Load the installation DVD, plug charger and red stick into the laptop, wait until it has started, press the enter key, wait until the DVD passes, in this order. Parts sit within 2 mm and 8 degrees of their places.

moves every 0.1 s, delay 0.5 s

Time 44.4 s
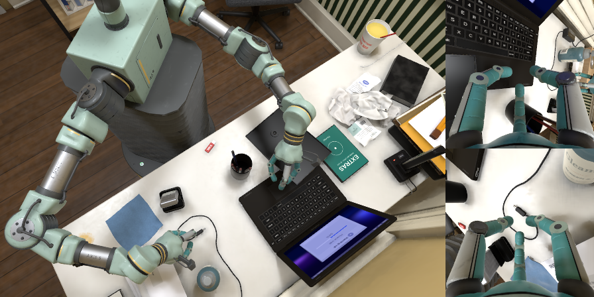C571 R471746259543585530430553452026t500479646i518510646m482510646e379685264 L548735304487572432486431429033t500527647i520488647m480488647e523700406

Lt500494500i495503500m505503500
Lt500494500i495503500m505503500
Lt500494499i495503499m505503499
Lt500494499i494503499m506503499
L499497503t500495500
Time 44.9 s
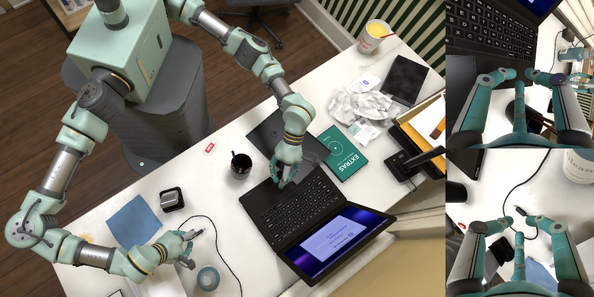C571 R471746259543585530430553452026t500479646i518510646m482510646e379685264 L548735304486572432486431429016t500518647i513492647m487492647e523701406

R500498502 L498496503t500496501
Lt500495500i497502499m503502499
Lt500496498i493504497m507504497
Lt500495497i492505496m508505496
R499498501
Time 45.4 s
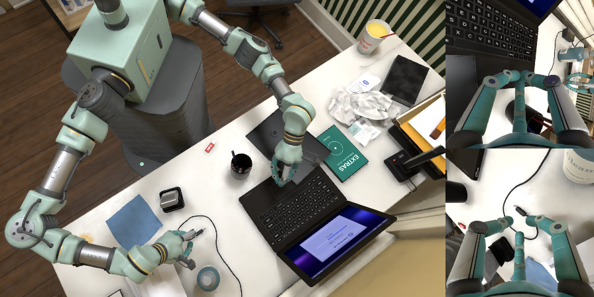C571 R471746259543585530430553452026t500479646i518510646m482510646e379685264 L548735304486572432486431429001t500509646i507496647m493496647e523701406

hold
hold
R502503503
R506512506
R510521509 Li493504496m507504496
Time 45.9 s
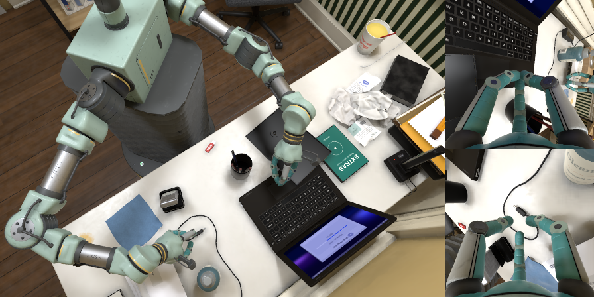C571 R471746259543585530430553452026t500479646i518510646m482510646e379685264 L548735304486572432486431429000t500508647i506497648m494497648e523701407

R513527511
R513526511500500499500 Li494504496m506504496
R511521509
R508515507
R506512506
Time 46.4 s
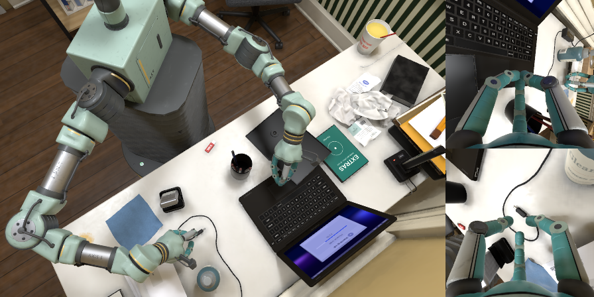C571 R472747259543585530430553452026t500479646i518510646m482510646e380685263 L548735305487572432486431429000t500508647i506497648m494497648e523701407

R504508505 L499498502
hold
Lt500496497
hold
Ri500501501 Lt500496498
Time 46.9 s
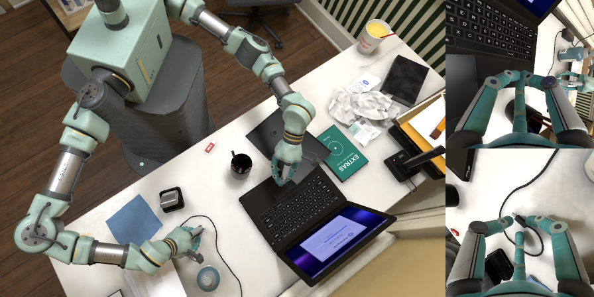C571 R477757263544585530430553452026t500479646i518510646m482510646e385683261 L548735304486572432486431429000t500508647i506497648m494497648e523701407

Rm500501501
hold
Rt500504500i496498500m504499500 Lm505503497
Rm504498500 Li495503497
Rt500504500i495498500m504498500
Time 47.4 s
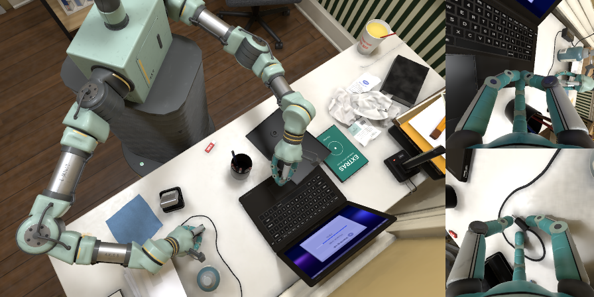C571 R477759264544585530430553452026t500479646i518510646m482510646e387683261 L548735305486572432486431429000t500508647i506497647m494497647e523701407

Rt500504500i496498500m504498500
Rt500504500i496499500m504498500
Rt500502500i499500500m501500500
Rt500504498i493496496m507497496
Rt500509495i485492491m515492491
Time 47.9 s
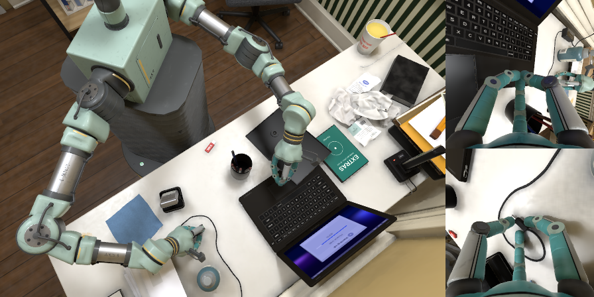C571 R477759264544585530430553452019t500482646i515508646m485508646e387683261 L548735305486572432486431429000t500508647i506497647m494497647e523701407

Rt500513492i480489486m519489487
Rt500511493i479491486m520490487
Ri478492486m521492486
Rt500507496i477492485m523493485
R500493501t500507496i476492484m524492484
